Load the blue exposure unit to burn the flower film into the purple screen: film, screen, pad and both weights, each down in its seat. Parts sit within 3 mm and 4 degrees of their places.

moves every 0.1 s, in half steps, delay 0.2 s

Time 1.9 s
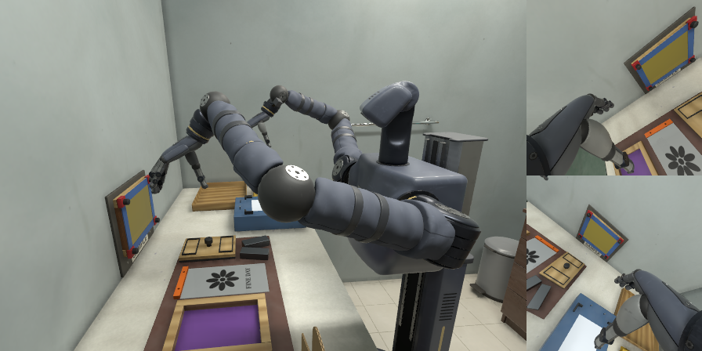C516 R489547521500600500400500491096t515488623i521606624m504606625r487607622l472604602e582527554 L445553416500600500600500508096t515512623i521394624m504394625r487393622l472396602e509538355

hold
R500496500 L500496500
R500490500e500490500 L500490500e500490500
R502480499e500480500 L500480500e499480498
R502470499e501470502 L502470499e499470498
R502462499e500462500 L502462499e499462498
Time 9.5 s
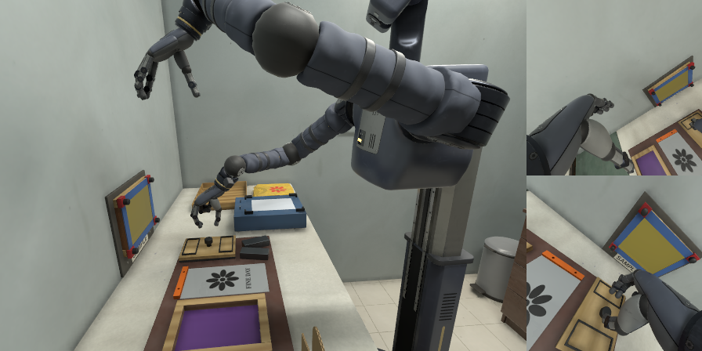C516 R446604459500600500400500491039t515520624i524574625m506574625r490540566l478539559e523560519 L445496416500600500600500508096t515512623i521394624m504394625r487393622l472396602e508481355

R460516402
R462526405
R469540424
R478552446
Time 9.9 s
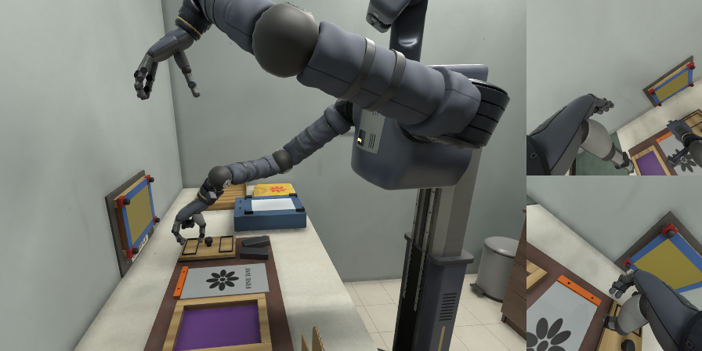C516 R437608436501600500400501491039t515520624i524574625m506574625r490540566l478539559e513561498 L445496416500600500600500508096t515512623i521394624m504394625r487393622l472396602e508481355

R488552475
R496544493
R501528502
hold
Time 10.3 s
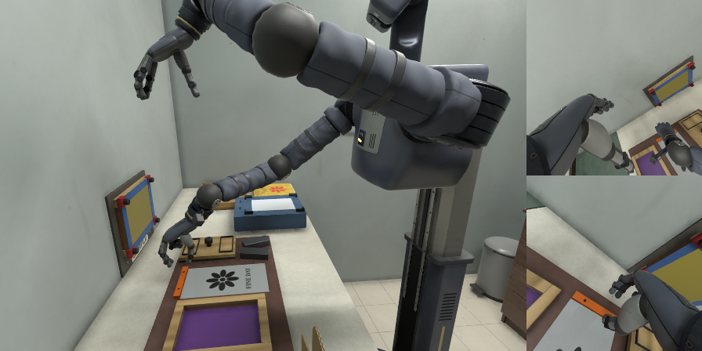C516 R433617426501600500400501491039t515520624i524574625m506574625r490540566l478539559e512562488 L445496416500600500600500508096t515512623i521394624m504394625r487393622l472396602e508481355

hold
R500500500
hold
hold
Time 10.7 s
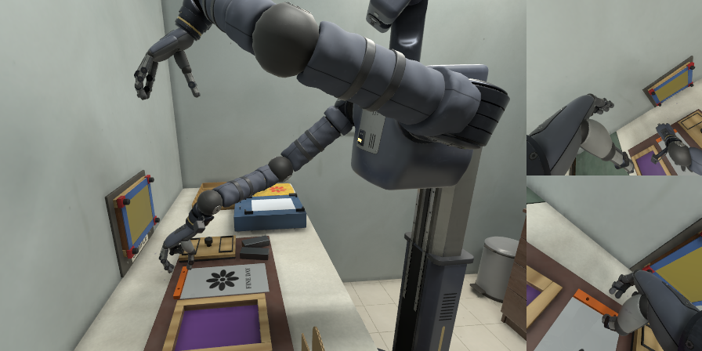C516 R433621426500600500400500491039t515520624i524574625m506574625r490540566l478539559e513563487 L445495416500600500600500508096t515512623i521394624m504394625r487393622l472396602e508481355

R500518500t500503500i500498500m500497500
R502538499t500505500i500496500m500495500
R501542497t500505500i500496500m500495500
R499536498t500505500i500496500m500495500
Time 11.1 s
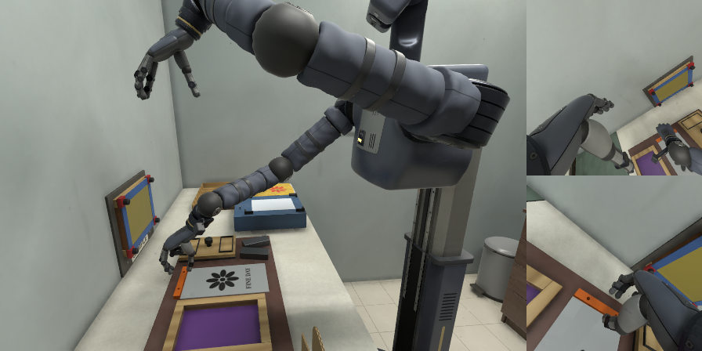C516 R433625426500600500400500491034t515522624i524572625m506571625r490540566l478539559e514564486 L445495416500600500600500508096t515512623i521394624m504394625r487393622l472396602e508481355

R500530500t500504500i500496500m500495500
R503522501t500504500i500496500m500495500
R501510502t500504500i500496500m500495500
Rt500504500i500496500m500495500
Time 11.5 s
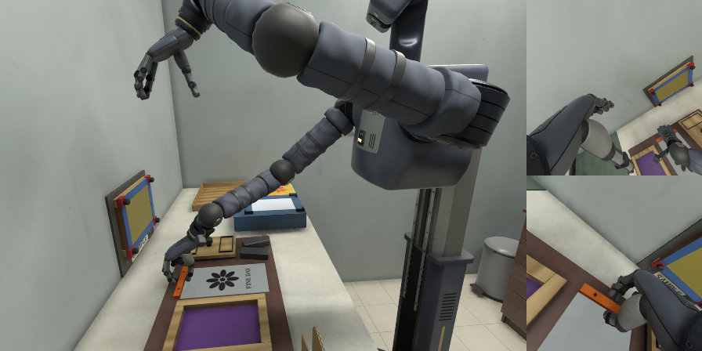C516 R433631426500600500400500491024t515527624i524568625m506566625r490540566l478539559e515565484 L445496416500600500600500508096t515512623i521394624m504394625r487393622l472396602e508481355

Rt500504500i500496500m500499500
Rt500505500i500496500
R500502500t500505500i500496500
Rt499503500i500501500
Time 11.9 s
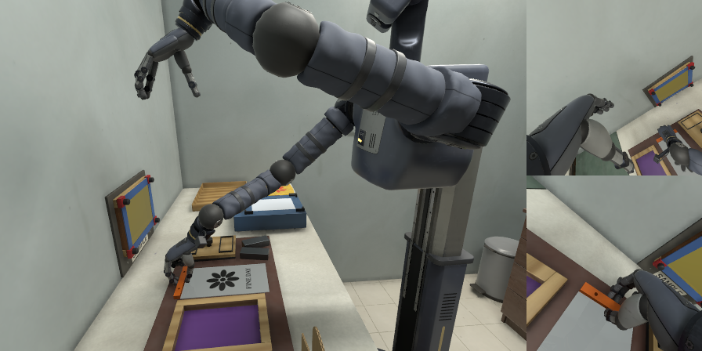C516 R433632426500600500400500491017t516531625i524563625m506563626r490540566l478539559e515565483 L445495416500600500600500508096t515512623i521394624m504394625r487393622l472396602e508481355

Rt500506498i499497499m500495498
Rt501513496i499493498m500492497r500500497l501501498
R501500502t501517494i498490497m500490496l501501497e496494504
R500494500r500500497e494494505
R498484501t501517494i499491497r500500497l501501498
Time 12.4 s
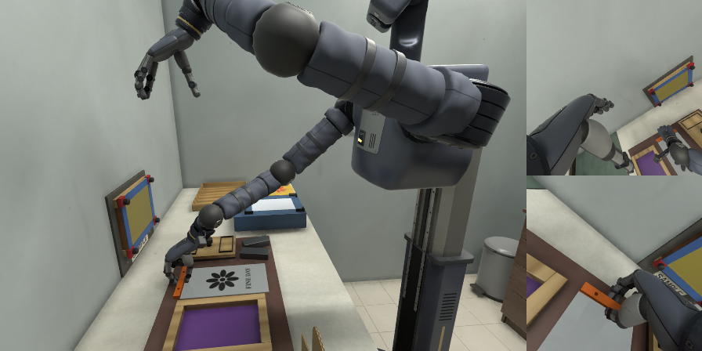C516 R433632426500600500400500491014t515533625i524562625m506562625r490540565l478539559e515565483 L445495416500600500600500508096t515512623i521394624m504394625r487393622l472396602e508481355

R500474500i499491497l501501498
R500466500r500500497l500500498
R502464499l500500498
R500476500t502518494r500501497l500500498
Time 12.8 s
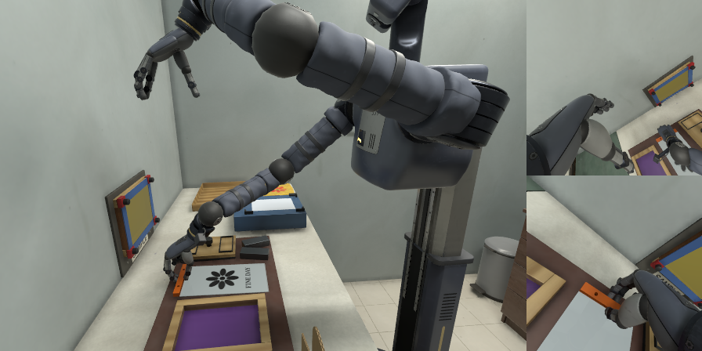C516 R433628426500600500400500491013t515533625i524561625m507561625r490540561l479540555e514564486 L445496416500600500600500508096t515512623i521394624m504394625r487393622l472396602e508481355

L500500500
R499498498r500501498l500501498
hold
Rr500501498
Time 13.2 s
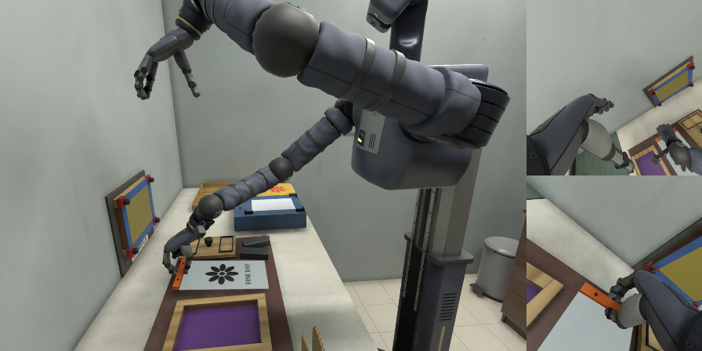C516 R433624426500600500400500491013t515533625i524561625m506561625r490541558l479540553e513564487 L445495416500600500600500508096t515512623i521394624m504394625r487393622l472396602e508481355

hold
hold
R501480502
R502458504
R506446521
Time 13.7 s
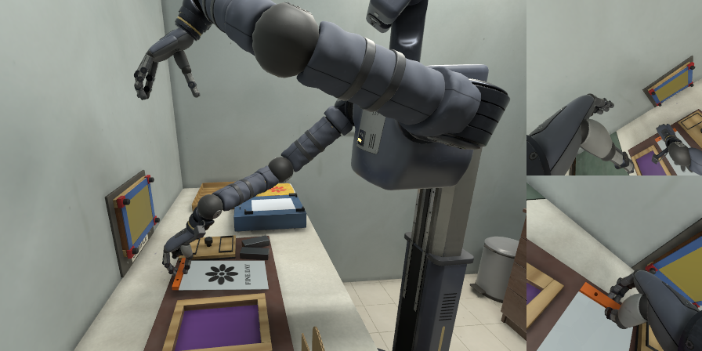C516 R433624426500600500400500491013t515533625i524561625m506561625r490542556l478541551e513563487 L445496416500600500600500508096t515512623i521394624m504394625r487393622l472396602e508481355

R514446542501500497500
R523456569
R530470588500500496500e522492590
R533482598e529490595
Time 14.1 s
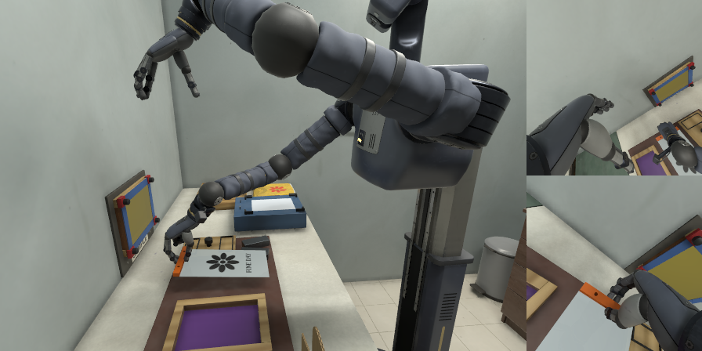C516 R435613431500600500400500491013t516533625i524561625m506561625r490542556l478541551e513562494 L445496416500600500600500508096t515512623i521394624m504394625r487393622l472396602e508481355

R534488599e536490591
R534492599501502497500e542488589
R534492599500502496500e544482583
R534492599e547476582
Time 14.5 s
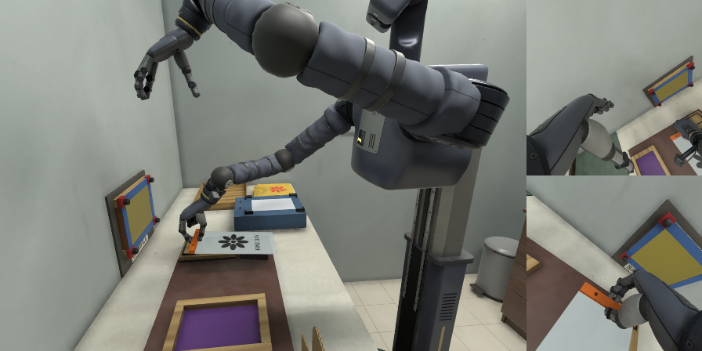C516 R442608454501600500400501492013t516533625i524561625m506561625r490542556l478541551e522560519 L445496416500600500600500508096t515512623i521394624m504394625r487393622l472396602e508481355

R534492599e548470579
R534492599500500496500
R532492600
R534492599
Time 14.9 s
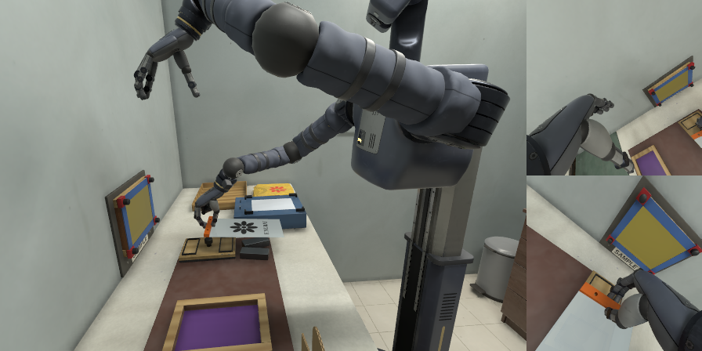C516 R450607476503600500400503492013t516533625i524561625m506561625r490542556l478541551e532554536 L445496416500600500600500508096t515512623i521394624m504394625r487393622l472396602e508481355

R534490599501500497500
R534490599
R534492599500502496500
R534492599
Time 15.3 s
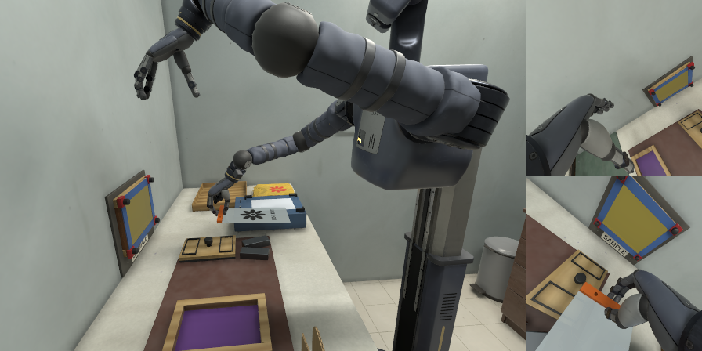C516 R457605498505600501400505492013t516533625i524561625m506561625r490542556l478541551e544543550 L445496416500600500600500508096t515512623i521394624m504394625r487393622l472396602e508481355

R532492600i499492498m499493498r499501499
R533494598499500498500
R533496593501500497500
R528502582501500497500
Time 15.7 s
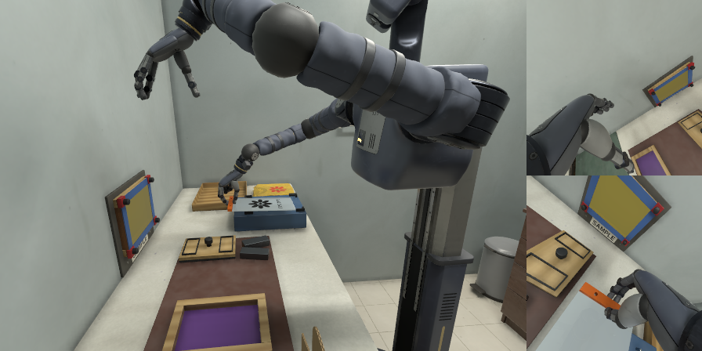C516 R463604518506600500400506493013t516533625i524561625m506561625r490542556l478541551e553533557 L445496416500600500600500508096t515512623i521394624m504394625r487393622l472396602e508481355

R521512565
R513524540
R507528519
R503520505
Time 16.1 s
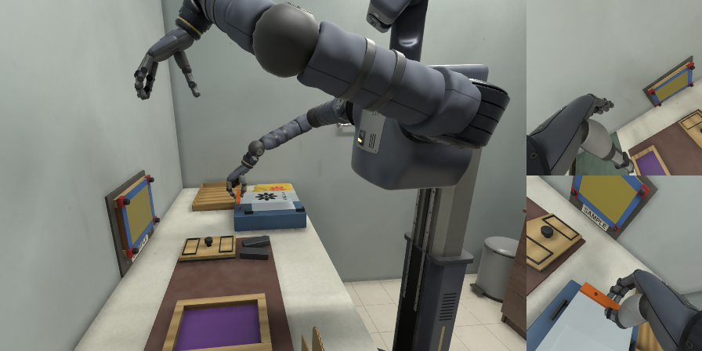C516 R469605537507600500401507493013t516533625i524561625m506561625r489543556l478541551e559522561 L445495416500600500600500508096t515512623i521394624m504394625r487393622l472396602e508481355

hold
hold
hold
hold
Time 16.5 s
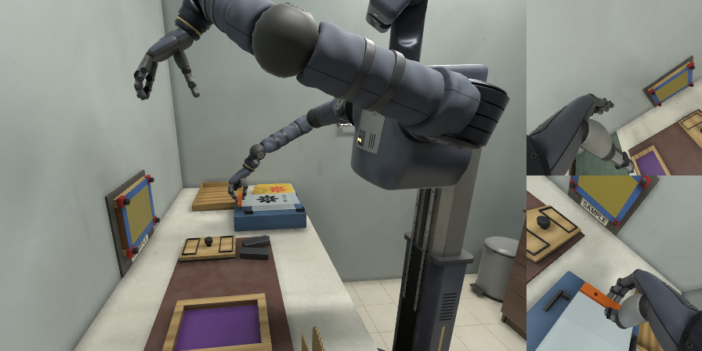C516 R470609538508600500401508493013t516533625i524561625m506561625r489543556l478541551e559524561 L445496416500600500600500508096t515512623i521394624m504394625r487393622l472396602e508481355

hold
R500498500499500503500
R500498500499498503500
R500502500499498503500
R500508500
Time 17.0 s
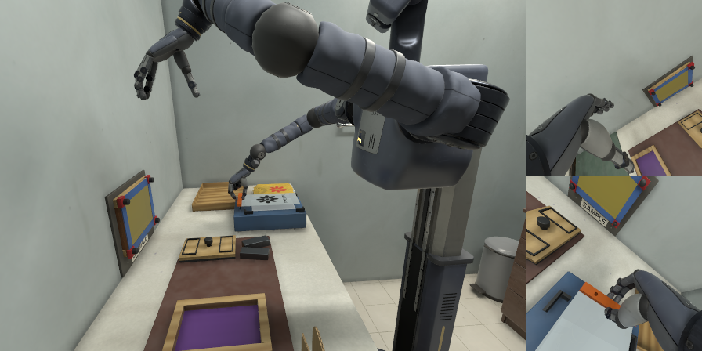C516 R470608538506600500400506492013t516533625i524561625m506561625r489543556l478541551e560523561 L445496416500600500600500508096t515512623i521394624m504394625r487393622l472396602e508481355

R502510499
R500510500
R500510500
R500510500
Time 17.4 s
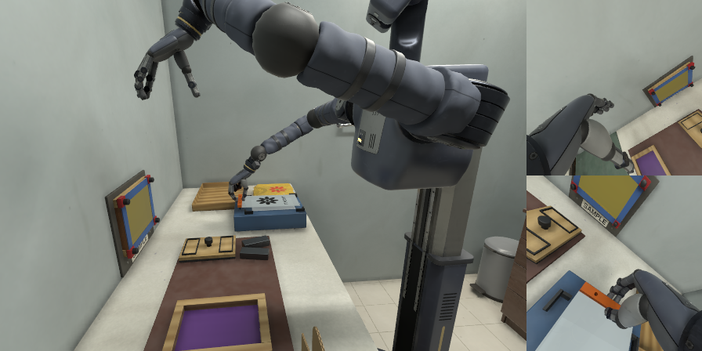C516 R470610538505600500400505492013t516533625i524561625m506561625r489543556l478541551e559524561 L445496416500600500600500508096t515512623i521394624m504394625r487393622l472396602e508481355

R502510499
R502512499
R500512500
R500510500
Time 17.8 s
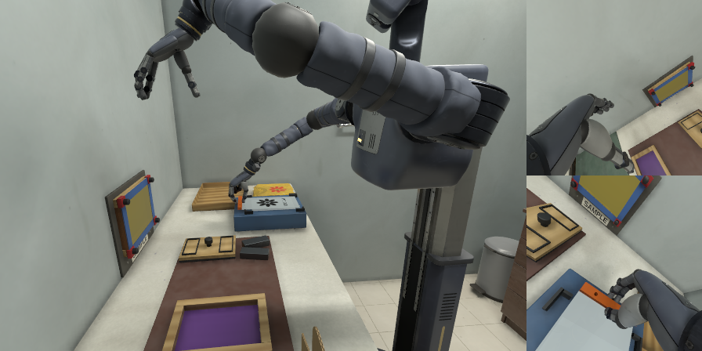C516 R470613538505600500400505492013t516533625i524561625m506561625r489543556l478541551e559526560 L445496416500600500600500508096t515512623i521394624m504394625r487393622l472396602e508481355

R500508500m500492497
R502512499
hold
hold
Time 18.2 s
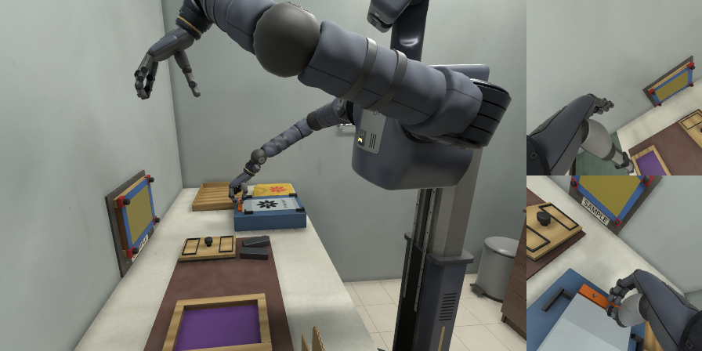C516 R469613538505600500400505492004t516538623i523556624m506558624r489543556l478541551e559527560 L446495416500600500600500508096t515512623i521394624m504394625r487393622l472396602e508481355

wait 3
R503512501t501510496i500499499m500496498r500500501
Rt500498499i500507501m500505500r500499504l500500502
Rt499485501i501516502m500515501r501498508l500499503
Rt499480502i501517502m500517502r500499505l501498505
Rt499477502i501516501m500513501
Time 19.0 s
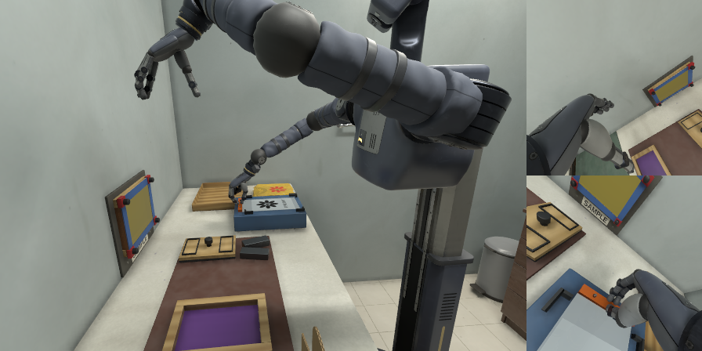C516 R469614538505600500400505492004t516538623i523556623m506558624r490542557l478541552e559527560 L446495416500600500600500508096t515512623i521394624m504394625r487393622l472396602e508481355

Rt500481501i500507500r500500502l500500502
Rt500495500l500500502
Rt500501500r500500502
R502496499r500500502
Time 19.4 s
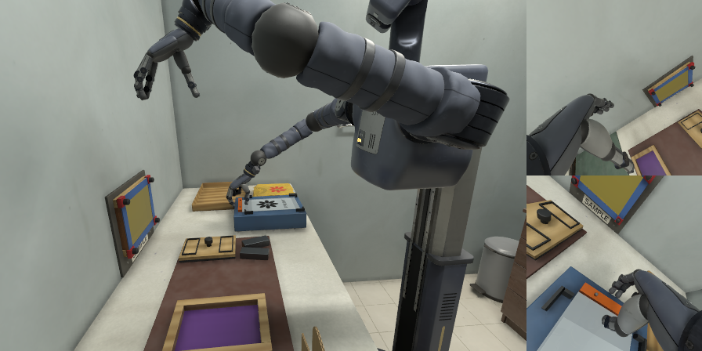C516 R469615538506600500400506492046t515515624i524576626m506576625r490541563l478540557e559527560 L445496416500600500600500508096t515512623i521394624m504394625r487393622l472396602e508481355

R500490500t500502500l500500502
R500482500t500501500r500499501
R500472500l501500501
R498468487500498500500
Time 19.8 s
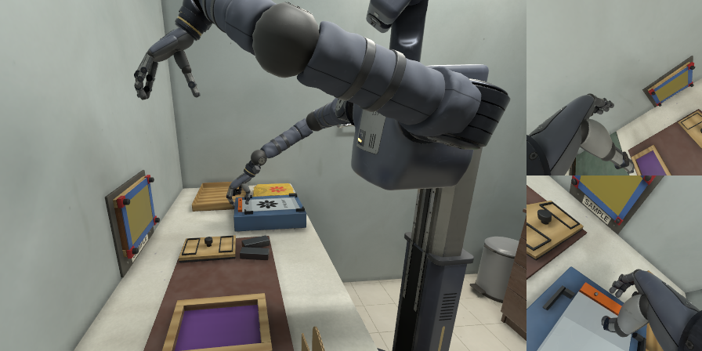C516 R470614538506600500400506492044t515517624i524576626m506576625r490541565l478539559e559526560 L445495416500600500600500508096t515512623i521394624m504394625r487393622l472396602e508481355

R499470467500494500500
R500482442501486502500
R498496420499478503500
R498504405499472503500
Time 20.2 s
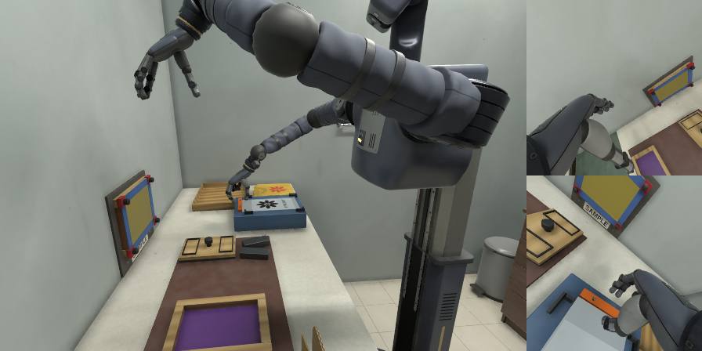C516 R470607533505600500401505489044t515517624i524576626m506576625r490540566l479539559e559524561 L445495416500600500600500508096t515512623i521394624m504394625r487393622l472396602e508481355

R498508398499468503500e476530487
R499508395498466505500e474534484
R499508395498464505500
R501510399497464504500
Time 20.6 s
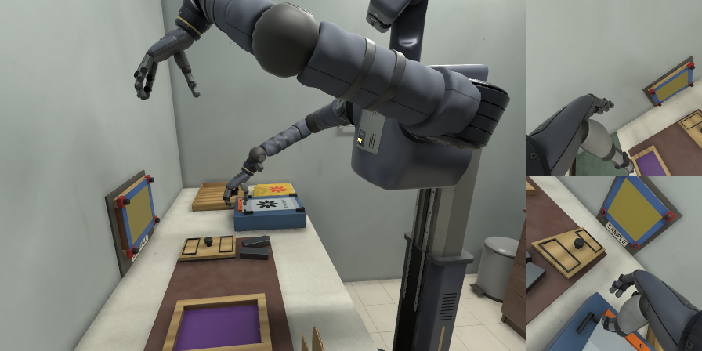C516 R469608513503600501406503467044t515517624i524576626m506576625r490540566l479539559e554531558 L445495416500600500600500508096t515512623i521394624m504394625r487393622l472396602e508481355

R499508400497464504500
R498508403497464504500
R498510403495464503500
R498508405495466503500
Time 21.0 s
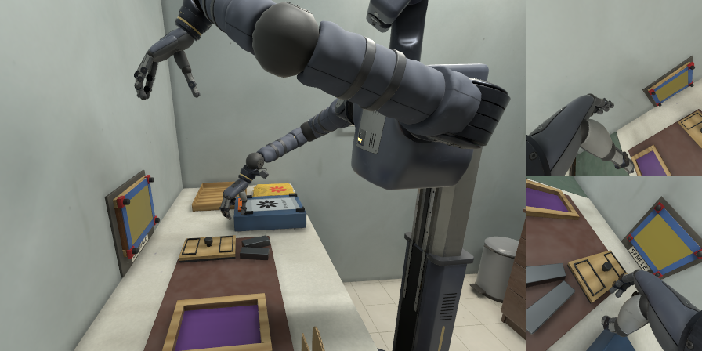C516 R469610490500600500418499443044t515517624i524576626m506576625r490540566l479539559e548541552 L445495416500600500600500508096t515512623i521394624m504394625r487393622l472396602e508481355

R500508406497466504500
R500508406497464504500
R499508404495464503500
R498508405495464503500
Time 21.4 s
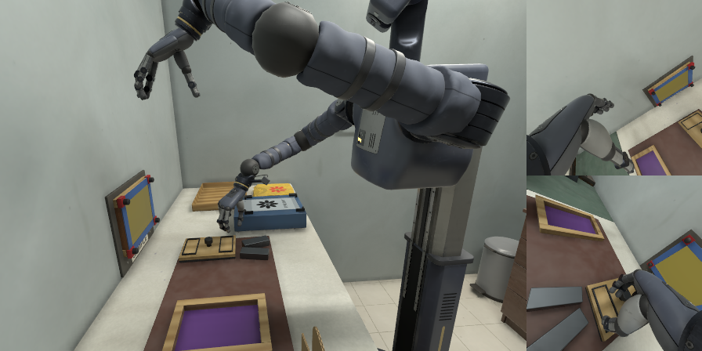C516 R469612472498600497434496425044t515517624i524576626m506576625r490540566l479539559e541548546 L445496416500600500600500508096t515512623i521394624m504394625r487393622l472396602e508481355

R498508405495464503500
R498508403496464502500
R498508401496466502500
R499508400495466503500
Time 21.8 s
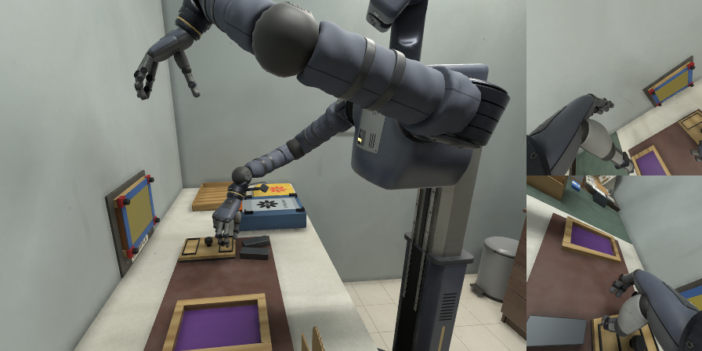C516 R469614448498600492460492409044t515517624i524576626m506576625r490540566l479539559e529556530 L445496416500600500600500508096t515512623i521394624m504394625r487393622l472396602e508481355

R498508398495464503500e452516421
R498510398496466500500e453512414
R498510401496468500500e459510409
R498510407496472500500
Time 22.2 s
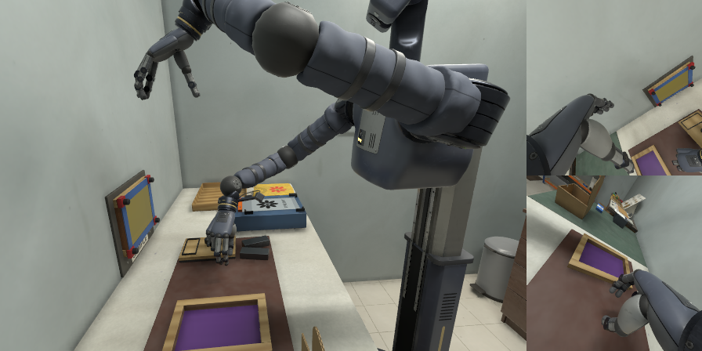C516 R469616428499599489483489402044t515517624i524576626m506576625r490540566l479539559e521560517 L445496416500600500600500508096t515512623i521394624m504394625r487393622l472396602e508481355

R498512420496476502500
R499516440496482502500
R499520462498492501500
R500516482500498500500
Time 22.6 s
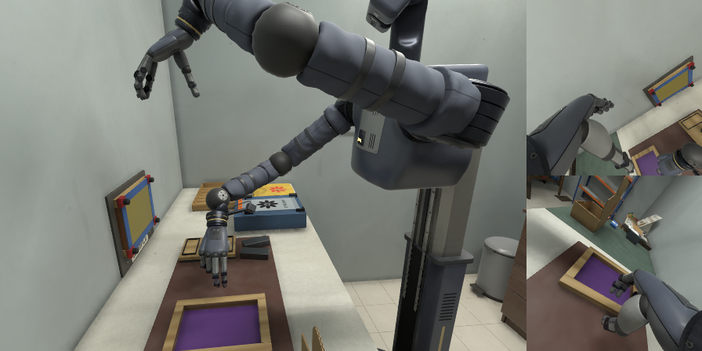C516 R468619406502599486506486401044t515517624i524576626m506576625r490540566l479539559e513562494 L445496416500600500600500508096t515512623i521394624m504394625r487393622l472396602e508481355

R502508495
hold
hold
hold
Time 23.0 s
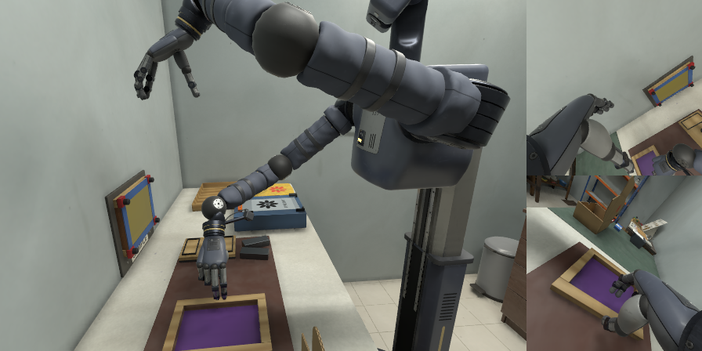C516 R468622402502599486509486401044t515517624i524576626m506576625r490540566l479539559e513562491 L445496416500600500600500508096t515512623i521394624m504394625r487393622l472396602e508481355

hold
R496512502499500503500t500505500i500495500m500495500
R495524503
R498532501t500505500i500495500m500495500
R499534498t500504500i500494500m500495500
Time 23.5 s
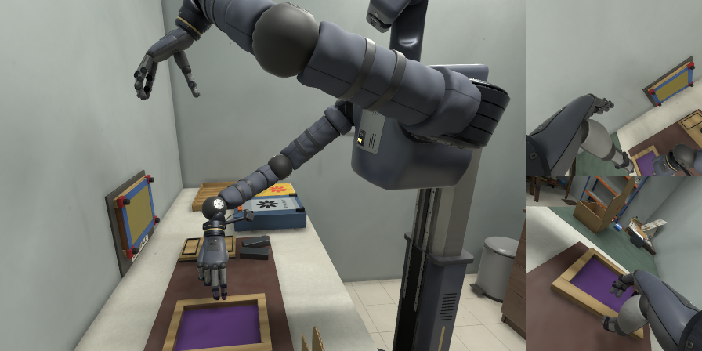C516 R468623403501599485509485401042t515518624i524575626m506575625r490540566l479539559e513563491 L445496416500600500600500508096t515512623i521394624m504394625r487393622l472396602e508481355

R499530498t500504500i500495500m500495500
R500522500t500504500i500494500m500495500
Rt500504500i500494500m500495500
Rt500505500i500494500m500495500
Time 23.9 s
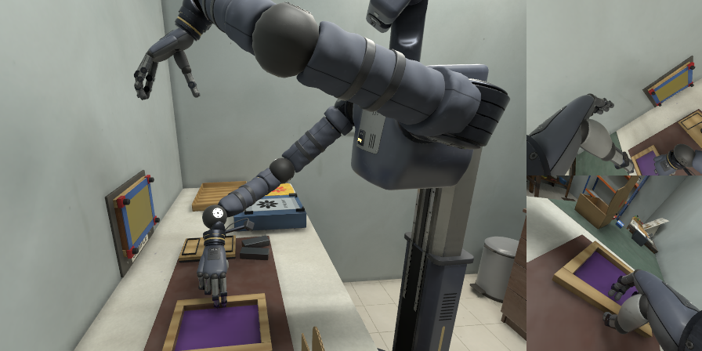C516 R468630403501599485509485401027t515525624i524567626m506567625r490540566l479539559e515565487 L445496416500600500600500508096t515512623i521394624m504394625r487393622l472396602e508481355

Rt500505500i500496500m500495500
Rt499500500i500500499m500494500
Rt500505499i499496499m500498499
R500502500t501514496i499492498m500495497r500501498l500500498
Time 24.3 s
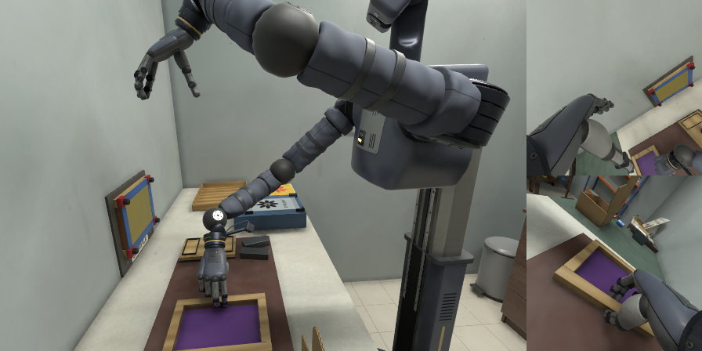C516 R468631403501599485509485402020t515528625i524562626m506562626r490540566l479539559e515565487 L445495416500600500600500508096t515512623i521394624m504394625r487393622l472396602e508481355

Rt502522493i498489497m500492495r500500497
R500500500t502522492i498489496m500491495r500500497l500500497
R500498500t502522493i498488496m499490496r500500497
R500492500r500500497l501501498
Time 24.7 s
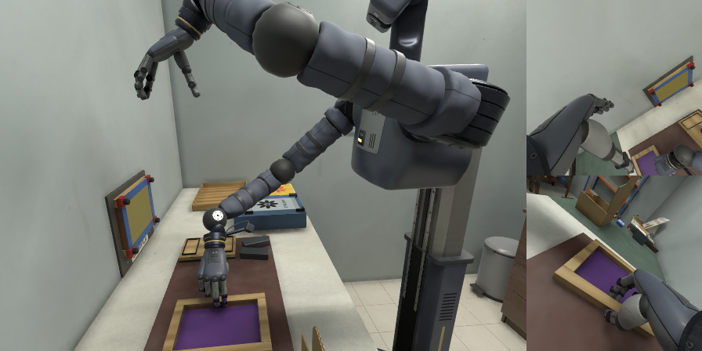C516 R468631403501599485509485401017t515530624i524561626m507562625r490540563l479539557e515565487 L445496416500600500600500508096t515512623i521394624m504394625r487393622l472396602e508481355

R500482500r500500497l501501498
R500474500r500500497l501501498
R502466499l500500498
R500462500m500489495r500501497l500500498
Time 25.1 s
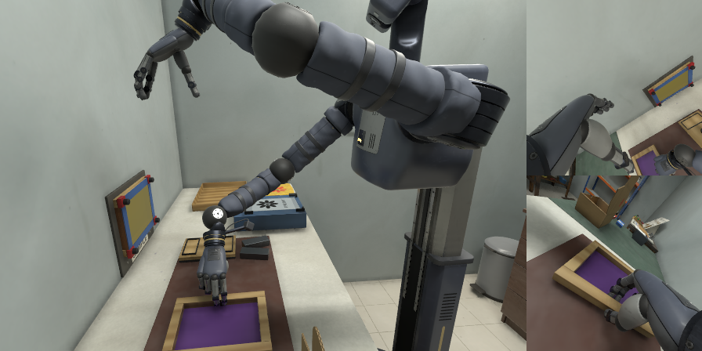C516 R468628403501599486509486401017t515530624i524562626m506562626r490540560l479540554e515565488 L445496416500600500600500508096t515512623i521394624m504394625r487393622l472396602e508481355

R500474500
R500490500l500501498
hold
Rr499501499
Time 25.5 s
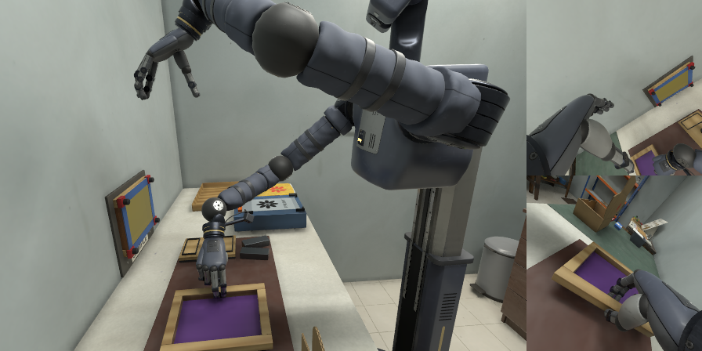C516 R468623403501599486509486401017t515530624i524562626m507562626r490541557l479541552e514563490 L445496416500600500600500508096t515512623i521394624m504394625r487393622l472396602e508481355

hold
R500498500498500501500
Rr500502499
hold
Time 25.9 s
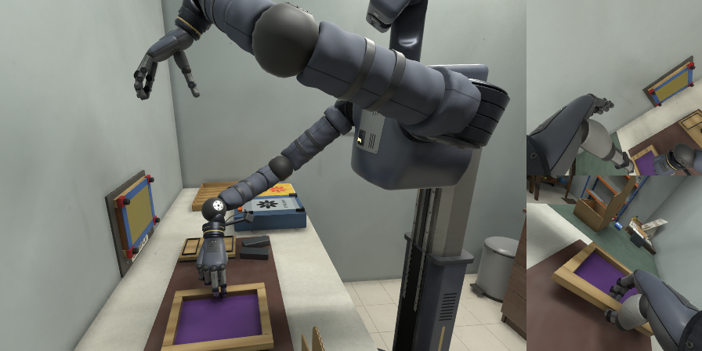C516 R468623403501599486509486401017t515530624i524562626m507562626r490542556l478541551e514563490 L445496416500600500600500508096t515512623i521394624m504394625r487393622l472396602e508481355

R501496502
R504486513e497492521
R508476530
R513476554497500499500
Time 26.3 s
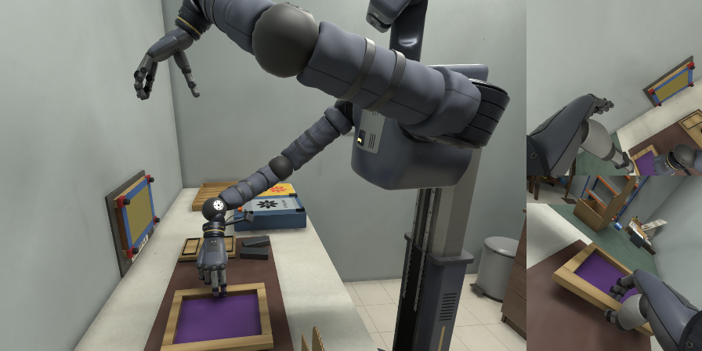C516 R468622404501599486509486401017t515530624i524562626m507562626r490543556l478541551e513563492 L445496416500600500600500508096t515512623i521394624m504394625r487393622l472396602e508481355

R519480573
R523482591496502500500
R526482601
R527486605497500499500
